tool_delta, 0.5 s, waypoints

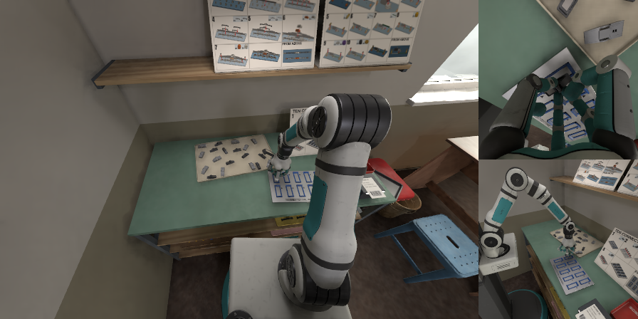R 213 734 515, 0 100 0, 100 0 2, 12, tips 0 -15 147, 25 -8 108, 7 11 147, -8 12 147, -25 -9 108. Base. Camera 794, 0 77 64, 100 0 0

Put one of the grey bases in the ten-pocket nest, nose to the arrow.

R501501510501504499488t500507496i500500500m497494497r502495497l500500501 B500500500
